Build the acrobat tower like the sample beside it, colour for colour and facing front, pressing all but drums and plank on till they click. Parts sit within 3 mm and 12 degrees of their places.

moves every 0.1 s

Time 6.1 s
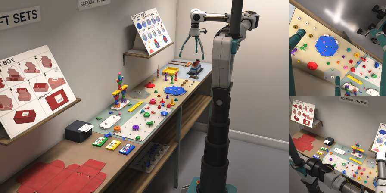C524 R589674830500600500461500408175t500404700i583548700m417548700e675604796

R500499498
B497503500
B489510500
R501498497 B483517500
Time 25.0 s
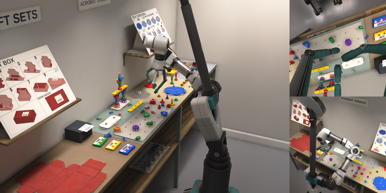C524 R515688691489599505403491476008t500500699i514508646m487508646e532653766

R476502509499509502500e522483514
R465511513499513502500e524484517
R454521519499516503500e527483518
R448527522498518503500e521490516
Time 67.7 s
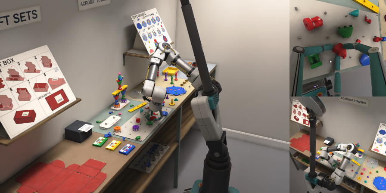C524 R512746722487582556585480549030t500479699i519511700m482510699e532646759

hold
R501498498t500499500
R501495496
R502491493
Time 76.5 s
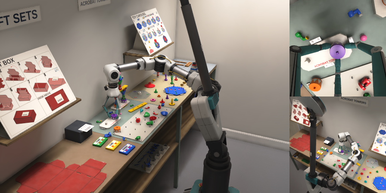C524 R451746727500600500598500519042t500472699i523514699m476514699e528671773

Ri501501500m499500500
R500497499t500499500i501501500
R500492499
R500487499
R501482498
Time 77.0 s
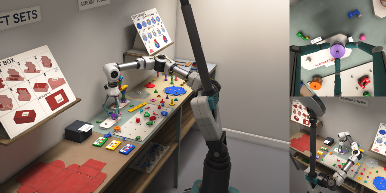C524 R451744727500600500598500519044t500471699i524514699m476514699e528671773

R500480497t500505500i496497500m504498500
R496478496501501500500t500511500i491495500m509495500
R488479492502504502500t500507500i495497500m505497500
R476481486504508503500t500504499i495497499m505497499
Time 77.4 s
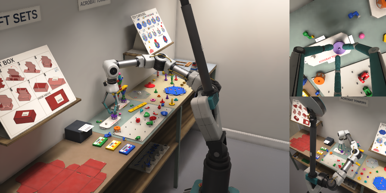C524 R449738726499600501598501517027t500480699i518510699m482510699e528668771

R464487478506511505500t500501500i499499500m501500500
R453495472508514507500
R450504471509515508500t500504499i495497499m505497499
R453511473508514508500t500501501i499500501m500499501
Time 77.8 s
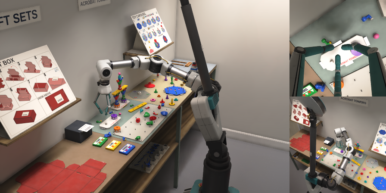C524 R435737719494599509600506504020t500484698i514508698m486508698e520667757

R462515480506511507500t500501500i499500500m500499500
R474518487504507505500t500505499i494497498m506497498
R485516494t500502500i498499500m502499500
R493510497501502502500t500504499i495497499m506497499
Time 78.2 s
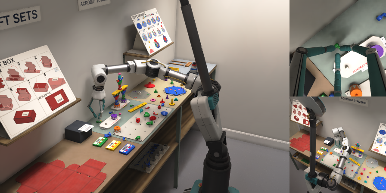C524 R426742716490599513599510496014t500486699i511507698m488507698e515670745

Rt500497501i504502502m497502502
hold
Ri504502501
R501500499
hold
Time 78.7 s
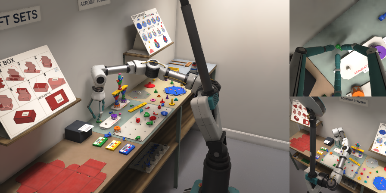C524 R426743716490599514599511496020t500484699i514508699m486508700e514671745

hold
R500507500
R500514501
R499520502
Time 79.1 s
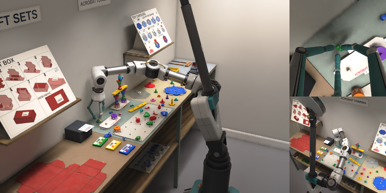C524 R426745716490599514599511496020t500484699i514508699m486508700e514672745

R499520502
R500514501
hold
hold
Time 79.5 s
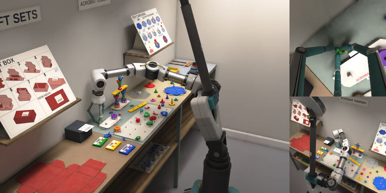C524 R425750717490599514599511496020t500484699i514508699m486508700e514674746

Rt500502500i498499500m503498500
Rt500505500i496498500m504497500
Ri496498500m504498500
Rt500505500i496497500m504498500
